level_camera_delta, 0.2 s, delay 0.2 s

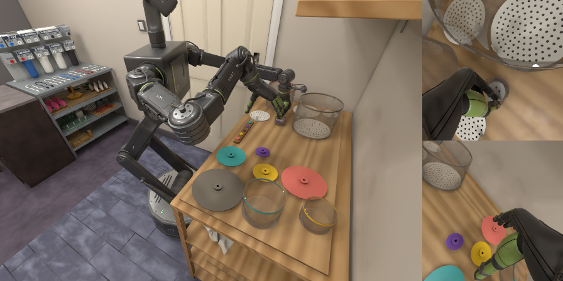R 189 381 650, 0 100 1, 98 0 -20, 96, tips 15 -12 123, 21 106 124, 4 106 125, -13 107 122, -28 104 102. L 365 580 927, -40 86 -33, -66 -51 -54, 0, tips 15 -40 125, 16 -55 126, 7 -44 69, -10 -41 61, -21 -40 55. Base. Camera 635, -2 62 78, 100 3 0

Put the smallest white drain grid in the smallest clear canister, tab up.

R500500500500500500500t500500500i500500500r500500500l500500500 L500500500500500500504t500509500i499492500m500500500r500500500l500500501
